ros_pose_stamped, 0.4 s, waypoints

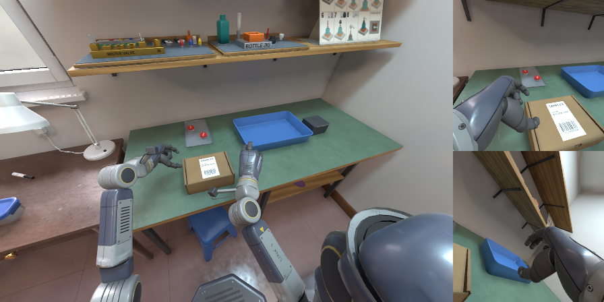R 485 -218 196, 70 -44 -56, 54 -19 82, 49, tips 15 14 124, 24 79 126, 7 79 125, -10 40 66, -22 39 60. L 578 49 170, 19 -66 -73, -98 -8 -18, 36, tips 15 -12 124, 15 -81 125, 6 -43 74, -10 -40 66, -21 -39 60. Base. Head -16 44. Camera 112 -23 625, 69 -20 -70, -28 -96 0
right_pose: {position: {x: 0.4847, y: -0.2181, z: 0.1958}, orientation: {x: 0.745, y: 0.476, z: 0.199, w: 0.423}}
right_gripper: {position: 0.0495}
right_thumb: {thumb_x: 0.0146, thumb_y: 0.0145, thumb_z: 0.1243}
right_index: {index_x: 0.0240, index_y: 0.0790, index_z: 0.1256}
right_middle: {middle_x: 0.0066, middle_y: 0.0789, middle_z: 0.1253}
right_ring: {ring_x: -0.0102, ring_y: 0.0401, ring_z: 0.0660}
right_little: {little_x: -0.0217, little_y: 0.0387, little_z: 0.0598}
left_pose: {position: {x: 0.5778, y: 0.0486, z: 0.1700}, orientation: {x: 0.663, y: -0.653, z: 0.320, w: 0.182}}
left_gripper: {position: 0.0359}
left_thumb: {thumb_x: 0.0147, thumb_y: -0.0115, thumb_z: 0.1241}
left_index: {index_x: 0.0153, index_y: -0.0813, index_z: 0.1253}
left_middle: {middle_x: 0.0063, middle_y: -0.0435, middle_z: 0.0743}
left_ring: {ring_x: -0.0098, ring_y: -0.0402, ring_z: 0.0660}
left_little: {little_x: -0.0209, little_y: -0.0394, little_z: 0.0596}
base: {forward: 0.0000, left: 0.0000, turn_left: 0.000}
head: {pan: -0.282, tilt: 0.767}

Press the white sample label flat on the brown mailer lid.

right_pose: {position: {x: 0.4847, y: -0.2176, z: 0.1958}, orientation: {x: 0.745, y: 0.476, z: 0.199, w: 0.422}}
right_thumb: {thumb_x: 0.0147, thumb_y: 0.0138, thumb_z: 0.1242}
right_index: {index_x: 0.0239, index_y: 0.0791, index_z: 0.1256}
right_middle: {middle_x: 0.0066, middle_y: 0.0790, middle_z: 0.1252}
right_ring: {ring_x: -0.0102, ring_y: 0.0399, ring_z: 0.0656}
right_little: {little_x: -0.0215, little_y: 0.0387, little_z: 0.0600}
left_pose: {position: {x: 0.5871, y: 0.0992, z: 0.1876}, orientation: {x: 0.662, y: -0.653, z: 0.319, w: 0.182}}
left_gripper: {position: 0.0366}
left_thumb: {thumb_x: 0.0144, thumb_y: -0.0106, thumb_z: 0.1242}
left_index: {index_x: 0.0153, index_y: -0.0815, index_z: 0.1253}
left_middle: {middle_x: 0.0063, middle_y: -0.0435, middle_z: 0.0746}
left_ring: {ring_x: -0.0093, ring_y: -0.0403, ring_z: 0.0661}
left_little: {little_x: -0.0206, little_y: -0.0394, little_z: 0.0597}
base: {forward: 0.0001, left: -0.0001, turn_left: 0.000}
